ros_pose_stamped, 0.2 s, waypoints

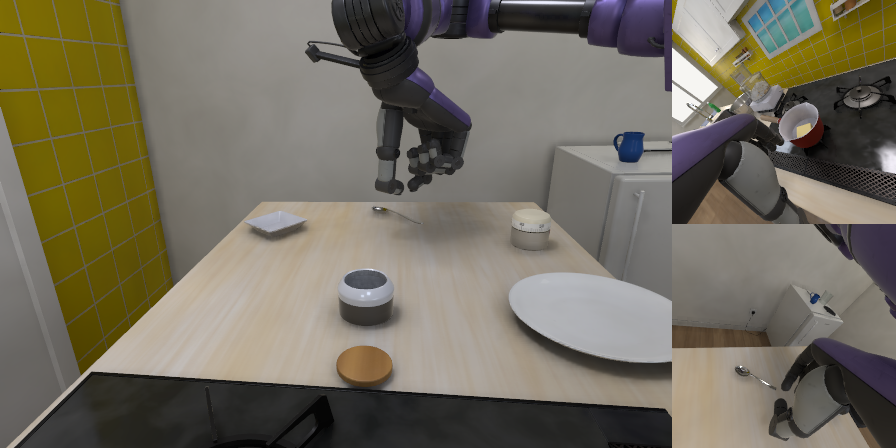R 423 -703 80, 5 -7 -100, -100 -1 -4, 7, tips 30 58 196, 31 106 198, 11 76 130, -17 70 116, -37 68 104. L 760 -10 174, 0 0 -100, -100 0 0, 168, tips 26 19 216, 37 -182 218, 7 -183 219, -22 -184 213, -49 -181 180. Camera 1002 -155 301, -56 -76 -34, -80 60 -4
right_pose: {position: {x: 0.4231, y: -0.7030, z: 0.0804}, orientation: {x: 0.710, y: -0.702, z: 0.041, w: 0.009}}
right_gripper: {position: 0.0069}
right_thumb: {thumb_x: 0.0295, thumb_y: 0.0580, thumb_z: 0.1959}
right_index: {index_x: 0.0308, index_y: 0.1060, index_z: 0.1978}
right_middle: {middle_x: 0.0112, middle_y: 0.0760, middle_z: 0.1295}
right_ring: {ring_x: -0.0173, ring_y: 0.0704, ring_z: 0.1156}
right_little: {little_x: -0.0370, little_y: 0.0683, little_z: 0.1039}
left_pose: {position: {x: 0.7604, y: -0.0099, z: 0.1738}, orientation: {x: 0.707, y: -0.707, z: -0.001, w: 0.000}}
left_gripper: {position: 0.1680}
left_thumb: {thumb_x: 0.0264, thumb_y: 0.0186, thumb_z: 0.2162}
left_index: {index_x: 0.0368, index_y: -0.1825, index_z: 0.2183}
left_middle: {middle_x: 0.0070, middle_y: -0.1831, middle_z: 0.2192}
left_ring: {ring_x: -0.0219, ring_y: -0.1839, ring_z: 0.2128}
left_little: {little_x: -0.0490, little_y: -0.1809, little_z: 0.1799}

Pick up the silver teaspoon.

right_pose: {position: {x: 0.4057, y: -0.7172, z: 0.0776}, orientation: {x: 0.723, y: -0.689, z: 0.042, w: 0.032}}
right_gripper: {position: 0.0068}
right_thumb: {thumb_x: 0.0295, thumb_y: 0.0578, thumb_z: 0.1951}
right_index: {index_x: 0.0307, index_y: 0.1061, index_z: 0.1978}
right_middle: {middle_x: 0.0111, middle_y: 0.0761, middle_z: 0.1298}
right_ring: {ring_x: -0.0174, ring_y: 0.0704, ring_z: 0.1152}
right_little: {little_x: -0.0365, little_y: 0.0684, little_z: 0.1040}
left_pose: {position: {x: 0.7604, y: -0.0098, z: 0.1736}, orientation: {x: 0.708, y: -0.707, z: 0.000, w: 0.000}}
